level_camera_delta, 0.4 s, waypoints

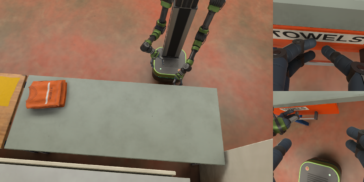R 245 1657 1028, 33 81 -49, -94 32 -11, 90, tips 0 -54 146, 12 53 147, -12 53 147. L 474 1874 885, -6 74 -67, -100 0 9, 8, tips 0 14 146, 12 -12 146, -12 -12 146. Base. Camera 2599, 1 91 40, 100 -2 0

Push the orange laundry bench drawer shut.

R500500501500500500501t500500500i500500500m500500500 L499500494500500500499t500500500i500500501m500500500 B500500500
